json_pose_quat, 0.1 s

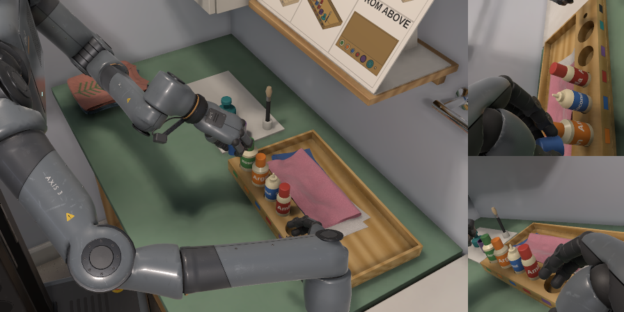R 527 -326 143, -42 67 -61, 85 52 -1, 53, tips 17 12 124, 27 81 125, 6 81 125, -13 40 67. L 495 -60 158, 32 31 -90, -78 63 -6, 15, tips 17 -29 123, 25 -60 124, 6 -61 125, -13 -42 56. Camera 261 -930 991, 19 70 -69, 96 -27 -1
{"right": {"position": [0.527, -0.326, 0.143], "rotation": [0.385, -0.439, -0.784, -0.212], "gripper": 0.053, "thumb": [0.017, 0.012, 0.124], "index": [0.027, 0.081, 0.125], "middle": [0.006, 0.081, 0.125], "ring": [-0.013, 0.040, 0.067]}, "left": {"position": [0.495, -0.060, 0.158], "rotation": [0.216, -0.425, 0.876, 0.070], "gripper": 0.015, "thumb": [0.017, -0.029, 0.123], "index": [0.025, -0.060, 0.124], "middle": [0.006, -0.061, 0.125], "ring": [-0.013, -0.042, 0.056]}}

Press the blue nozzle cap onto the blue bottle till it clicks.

{"right": {"ring": [-0.013, 0.041, 0.066]}, "left": {"position": [0.504, -0.078, 0.159], "rotation": [0.241, -0.367, 0.896, 0.067], "gripper": 0.000, "thumb": [0.020, -0.054, 0.114], "index": [0.024, -0.047, 0.120], "middle": [0.006, -0.047, 0.119]}}
